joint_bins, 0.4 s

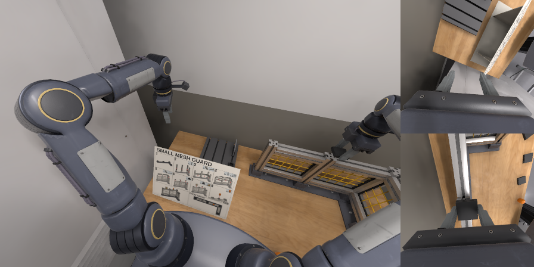R joints 18 34 1 60 -20 81 76, 541 -426 346, -1 0 -100, -100 0 1, 47. L joints 21 19 25 82 -29 83 -64, 475 311 401, 0 0 -100, -95 -32 0, 60. Torso joints 578. Base. Camera 48 24 839, 63 20 -75, 31 -95 0

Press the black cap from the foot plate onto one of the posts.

129 135 127 131 128 118 130 87 128 128 128 128 128 128 128 139 128 128 128 128
